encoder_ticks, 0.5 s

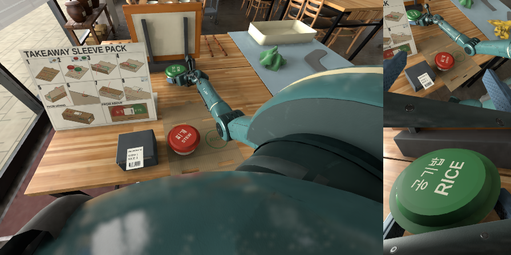R joints 37 18 12 49 -134 31 -43, 710 -440 27, 91 0 -41, 0 -100 0, 100. L joints 77 44 -19 138 -74 82 27, 280 71 447, 29 -82 -49, -94 -33 0, 110. Torso joints 386. Base. Head -39 52. Camera 89 -47 507, 48 -38 -79, -62 -78 0
2465,2257,2183,2609,521,2396,1555,100,2929,2548,1830,3623,1207,2978,2358,110,386,0,0,2048,1609,2640

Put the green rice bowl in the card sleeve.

2235,2267,2240,2974,537,2553,1631,90,2928,2548,1831,3624,1208,2978,2358,110,387,0,0,2048,1610,2640
